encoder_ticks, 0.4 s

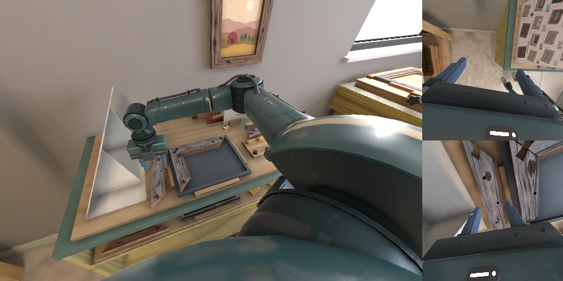R joints 83 39 -95 93 84 -81 86, 488 -176 70, 0 0 -100, -51 -86 0, 52. L joints 112 35 -79 59 97 -99 -6, 596 253 416, 29 -19 -94, -56 -83 -1, 110. Torso joints 448. Base. Head -45 42. Camera 89 -59 522, 52 -53 -67, -71 -71 0
2987,2487,969,3104,3001,1127,3021,52,3322,2449,1144,2722,3146,921,1975,110,448,0,0,2048,1535,2527

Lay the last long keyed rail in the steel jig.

2986,2483,970,3100,3000,1127,3016,52,3322,2449,1144,2722,3146,921,1975,110,448,0,0,2048,1537,2527
